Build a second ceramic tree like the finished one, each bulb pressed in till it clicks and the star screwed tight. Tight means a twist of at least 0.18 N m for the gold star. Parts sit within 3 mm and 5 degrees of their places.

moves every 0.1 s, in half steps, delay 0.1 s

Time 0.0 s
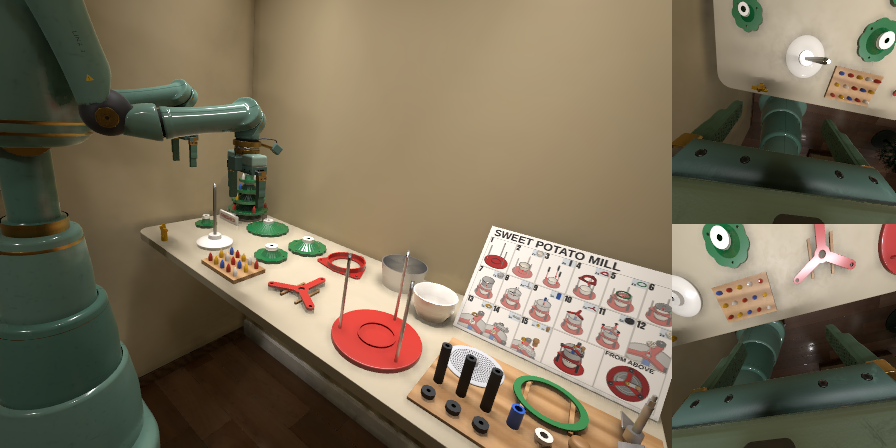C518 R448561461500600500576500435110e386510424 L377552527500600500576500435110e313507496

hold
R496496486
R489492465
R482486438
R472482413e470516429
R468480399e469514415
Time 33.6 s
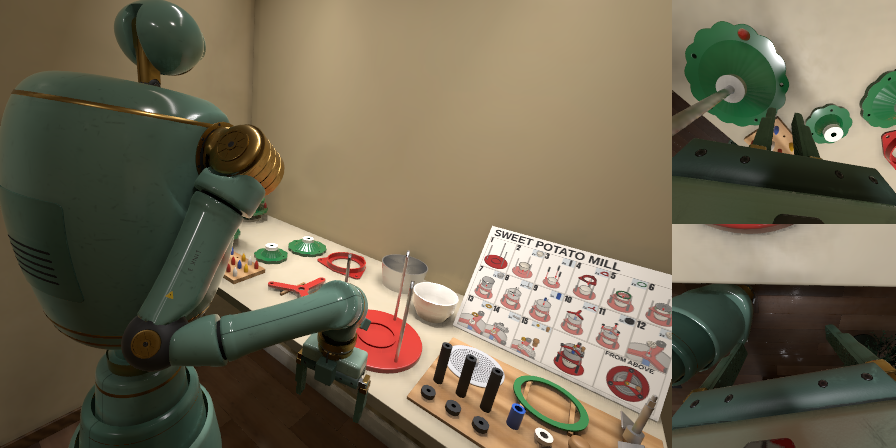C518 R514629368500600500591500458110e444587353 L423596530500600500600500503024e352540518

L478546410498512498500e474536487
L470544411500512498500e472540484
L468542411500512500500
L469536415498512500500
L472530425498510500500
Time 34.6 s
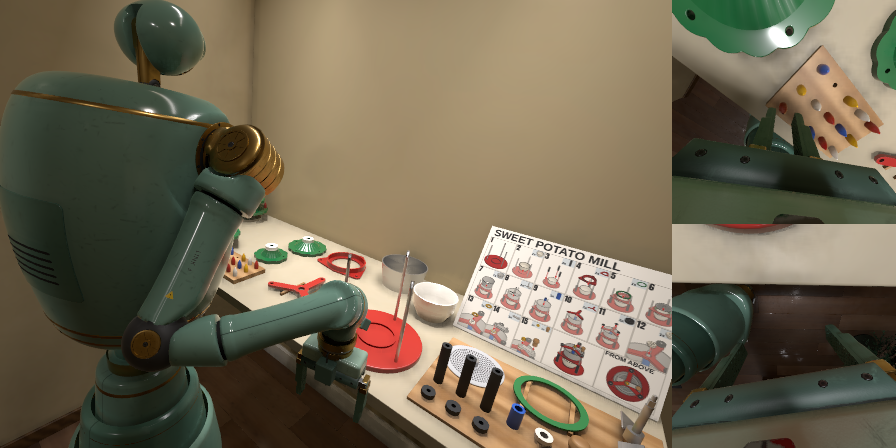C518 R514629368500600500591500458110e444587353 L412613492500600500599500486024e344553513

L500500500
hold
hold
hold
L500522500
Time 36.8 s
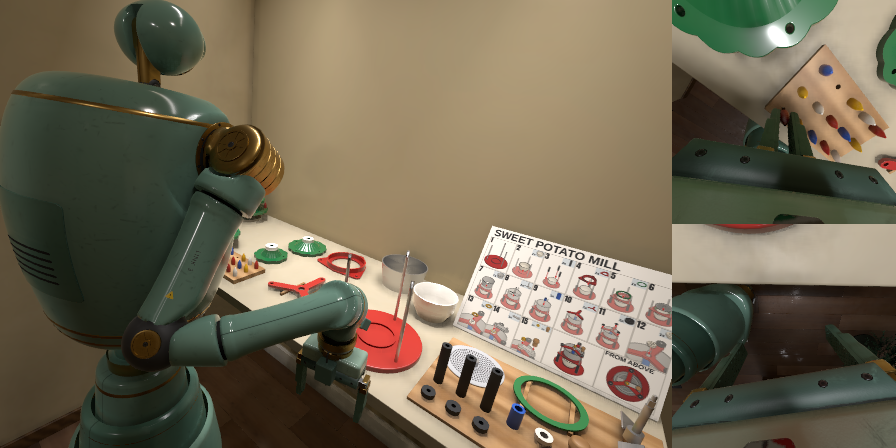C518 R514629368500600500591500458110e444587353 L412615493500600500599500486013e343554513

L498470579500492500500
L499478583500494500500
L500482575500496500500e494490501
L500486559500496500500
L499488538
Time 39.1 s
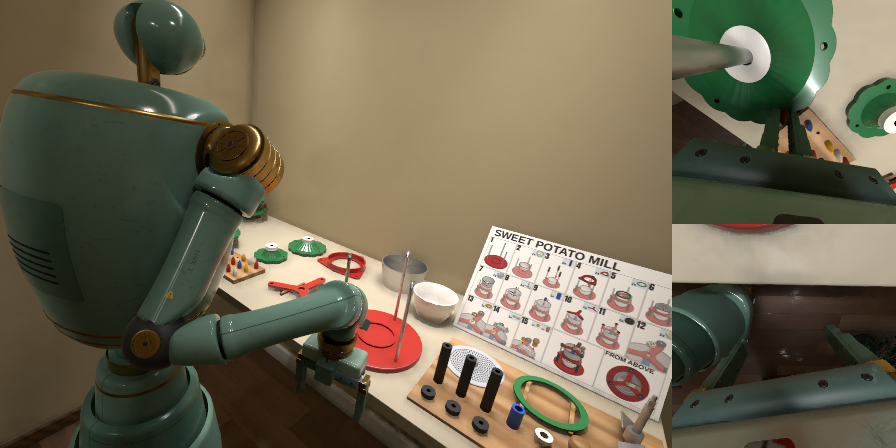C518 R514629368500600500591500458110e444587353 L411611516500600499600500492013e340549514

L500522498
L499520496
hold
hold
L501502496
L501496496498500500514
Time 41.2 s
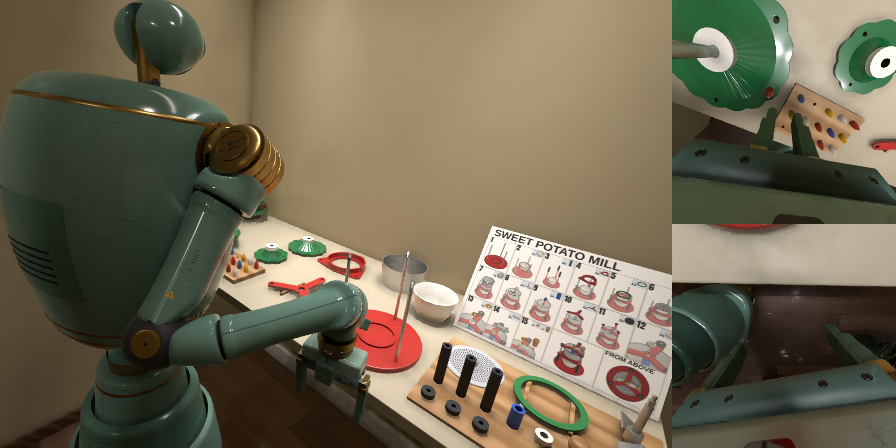C518 R514629368500600500591500458110e444587353 L416602509500600499589499455024e344546516

L526518466500538500500e527528494
L526520466500538500500
L526520466500538500500
L525522464500538500500
L525520464500538500500
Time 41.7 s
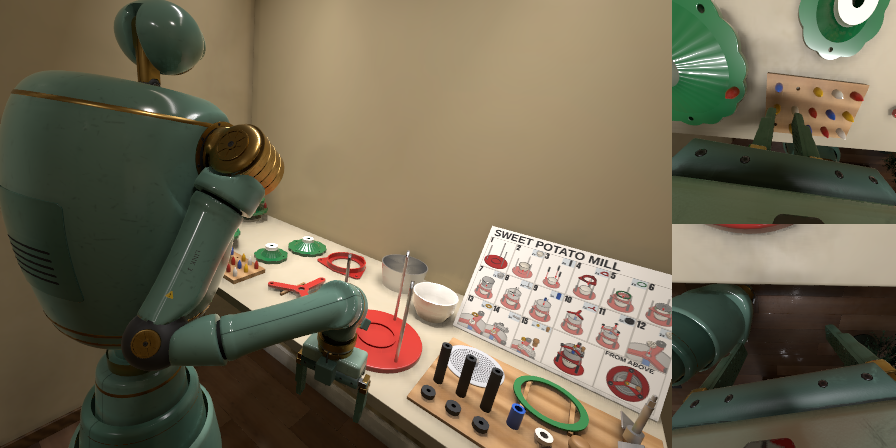C518 R514629368500600500591500458110e444587353 L423608500500600499568500427024e352552514

L527520464500536498500
L525520464500534498500
L524516465502532500500
L520510471502524500500
L515506480500516500500
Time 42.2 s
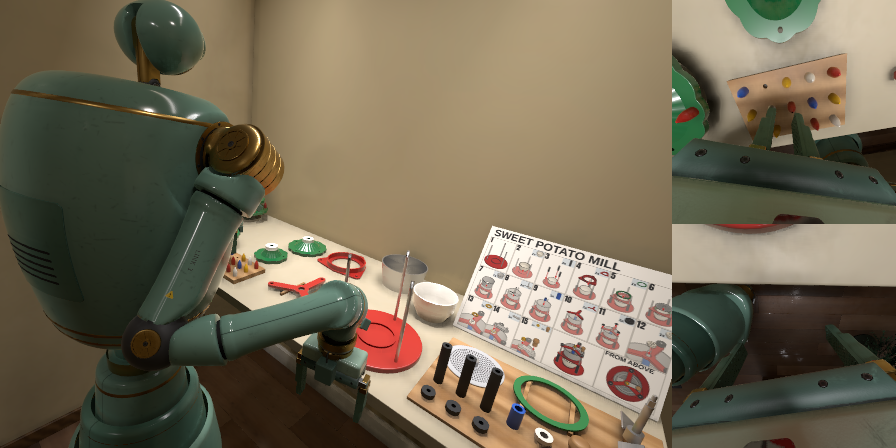C518 R514629368500600500591500458110e444587353 L430613491500600500541500409024e361557512

L507504491
hold
hold
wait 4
L498520498
L498540498
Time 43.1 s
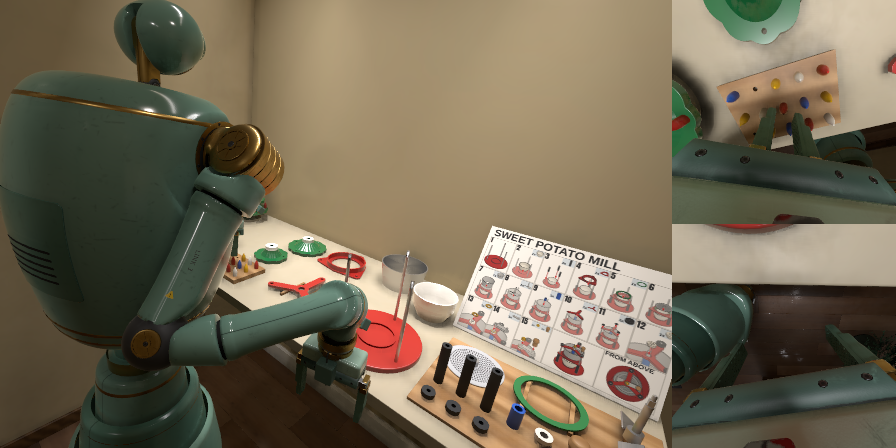C518 R514629368500600500591500458110e444587353 L431614490500600499537499407024e363558511

L498542498e494534483
L500528500
L500514500
hold
hold
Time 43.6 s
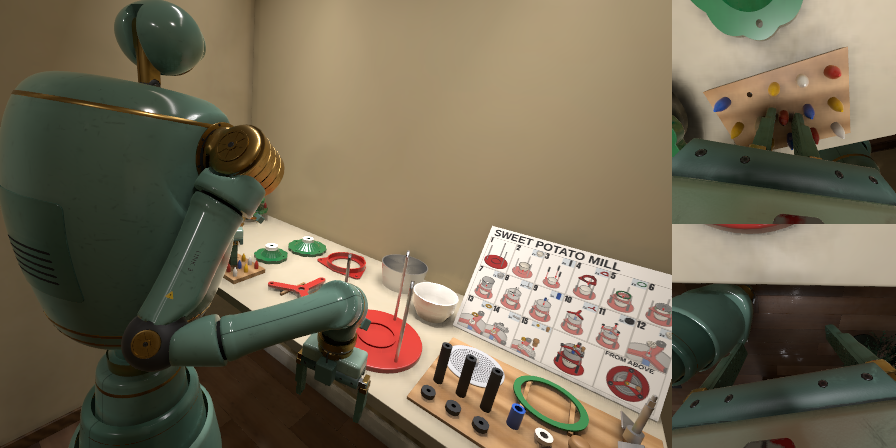C518 R514629368500600500591500458110e444587353 L431622489500600499537499407024e362564508

L500498500500500500476
hold
hold
hold
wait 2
L500478500
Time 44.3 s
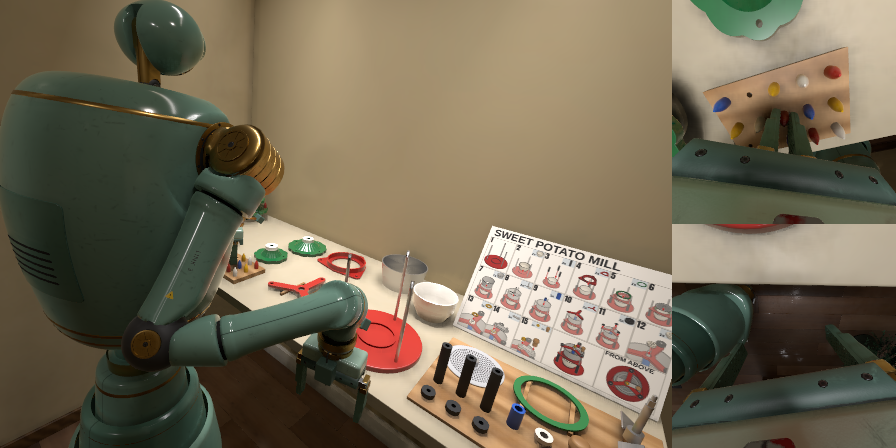C518 R514629368500600500591500458110e444587353 L431622489500600499537499407013e362564508

L496456501500498500500
L487440508500492500500
L470440518500486500500
L448450535500480500500
L426468548500474500500
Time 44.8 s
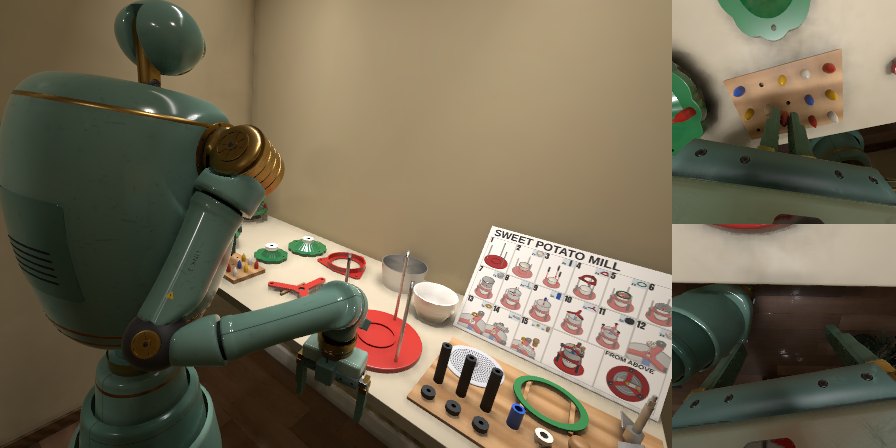C518 R514629368500600500591500458110e444587353 L428611491500600500542500409013e360556513

L413484556498472500500e401480499
L409496559498474502500e399486487
L409502561500476502500
L411502560502476502500
L415502556500478500500
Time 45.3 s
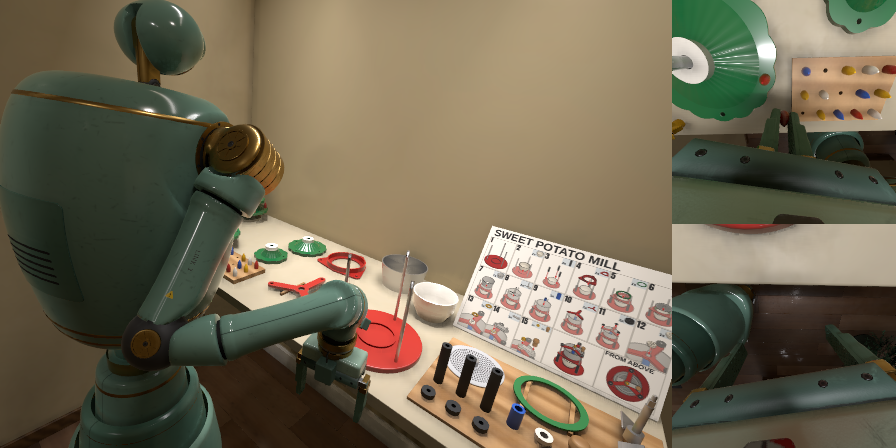C518 R514629368500600500591500458110e444587353 L407606506500600499562499422013e335550512

L424498549500482500500
L443494538500486500500
L461494525500492502500
L482496513
hold
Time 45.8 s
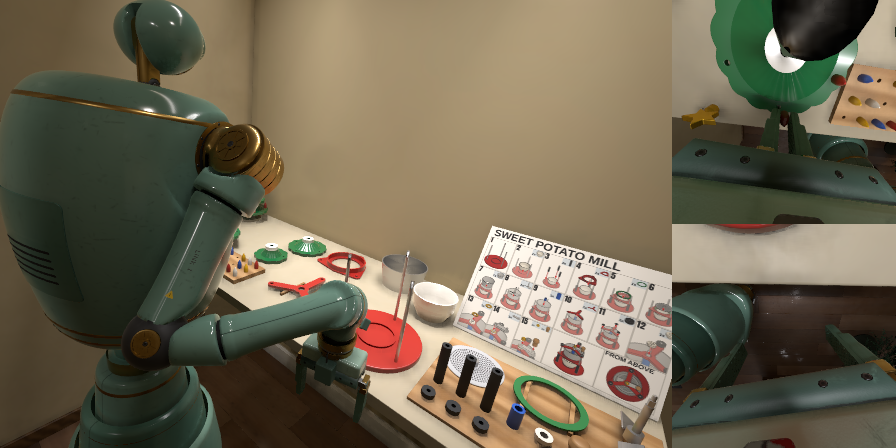C518 R514629368500600500591500458110e444587353 L389606517500600499573499432013e318545506

hold
hold
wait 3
L498508500
L498516500
L498518500
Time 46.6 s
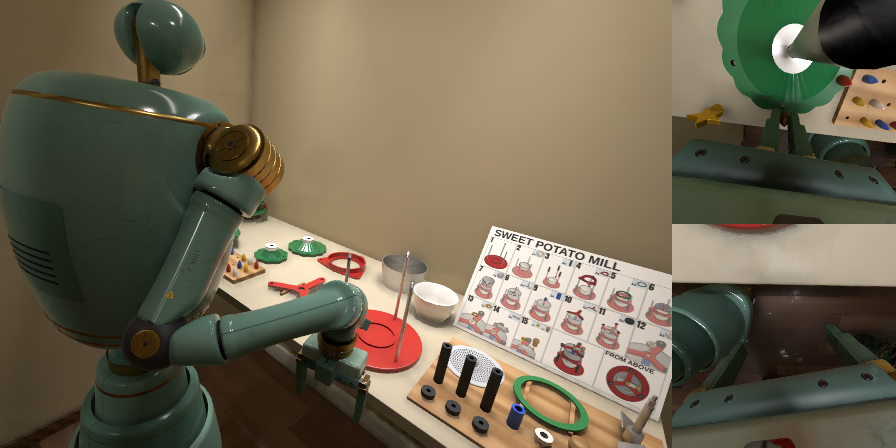C518 R514629368500600500591500458110e444587353 L388606518500600499573500432013e318545506

L500514500
L500514500
L500514500
hold
hold
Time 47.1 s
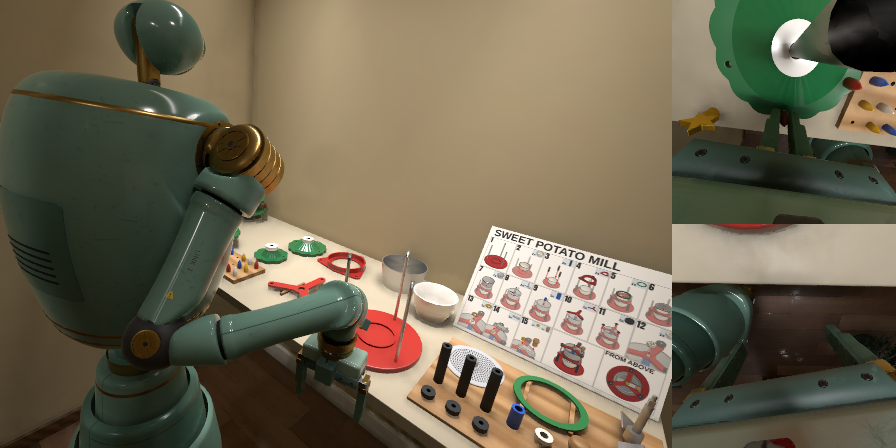C518 R514629368500600500591500458110e444587353 L388611518500600499573500432013e318547505

hold
L500512498
L500520498
L500518498
hold
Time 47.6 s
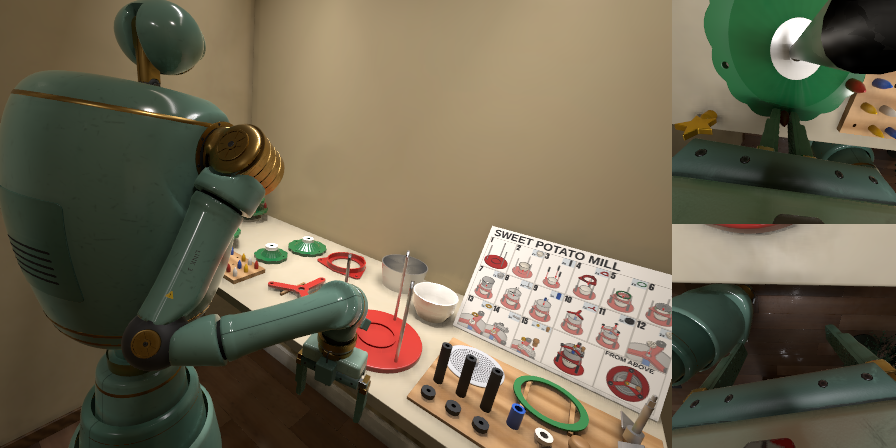C518 R514629368500600500591500458110e444587353 L388613518500600500573500432013e318548505

hold
L498500498
L498496498498498500515
L498494498500498500508
L500496500500500500500
L500498500
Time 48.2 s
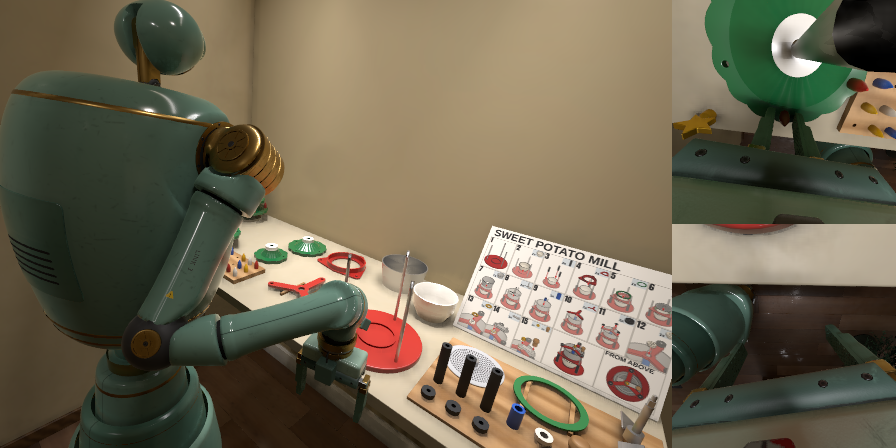C518 R514629368500600500591500458110e444587353 L388612518500600500573500432020e318548505

hold
hold
hold
L500478500
L502456498
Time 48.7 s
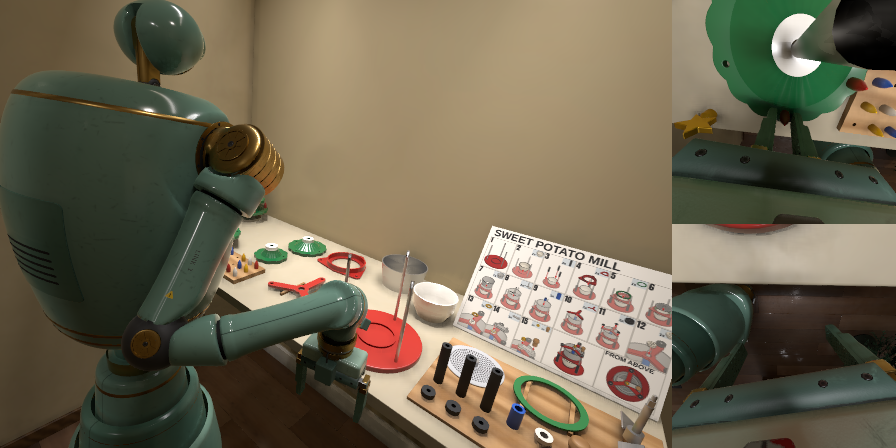C518 R514629368500600500591500458110e444587353 L388612518500600499573499432021e318548505

L507442491500506500500
L518442483500512500500
L538462465500518500500
L555484446500522500503
L570506434500524500500
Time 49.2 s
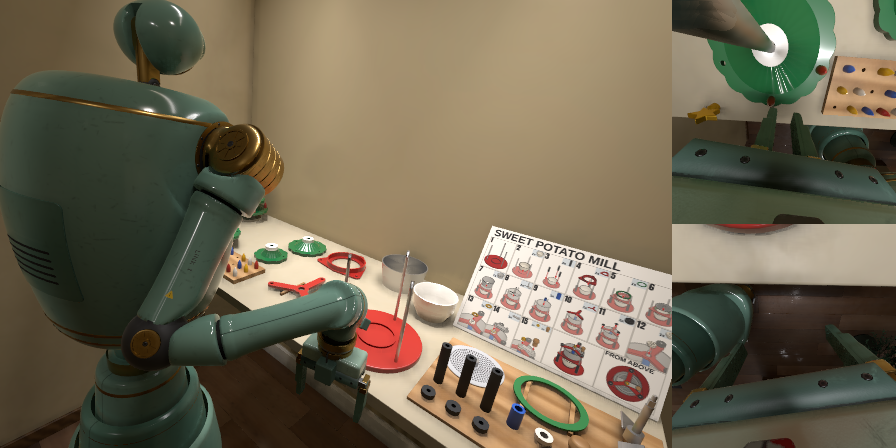C518 R514629368500600500591500458110e444587353 L394600512501600500566499425021e321543508

L577522427500526500500
L579532425500524500500e591544516
L577536425500524500500e594548508
L577536427500522500500e595544501
L575534427500522500500e596540493
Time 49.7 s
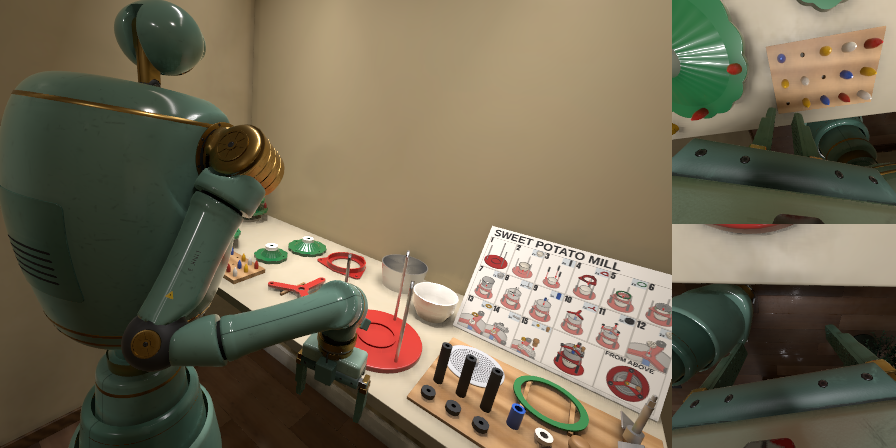C518 R514629368500600500591500458110e444587353 L414607493500600500548500412024e343552513

L573530430498520500500e591536488
L566524437500516498500e584532483
L550516451500512498500
L534510465500508498500
L518502483
